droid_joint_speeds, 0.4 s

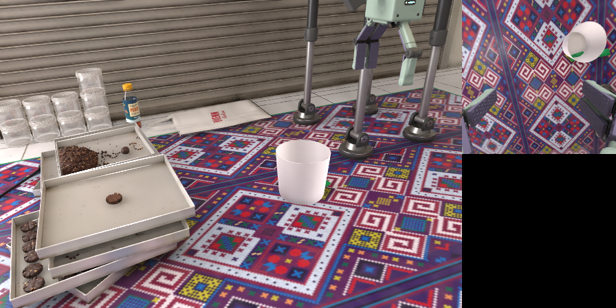R joints -18 36 -88 98 35 -97 -60, 312 445 335, 2 1 -100, -16 -99 -1, 117. Torso joints 436. Camera 761 952 506, -27 -85 -45, -94 32 -5

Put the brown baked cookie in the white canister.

[0.44, 0.16, -0.30, -0.01, -0.05, 0.09, -0.51, 0.25, 0.000]
